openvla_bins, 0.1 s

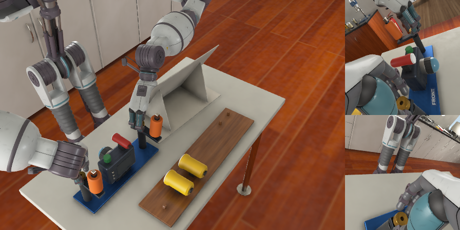R -301 193 1124, 2 71 70, -9 -70 71, 30, tips 22 32 153, 34 83 154, 8 82 154. L -122 25 1295, 0 71 71, 18 -69 70, 29, tips 21 -33 153, 34 -82 154, 9 -83 154. Base. Camera 1080, 0 -71 -70

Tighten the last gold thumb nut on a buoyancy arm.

128 128 128 129 115 115 62 128 128 128 128 128 128 128 128 128 128 128 128 128 115 116 64 128 129 128 127 127 128 128 128 128 128 128 128
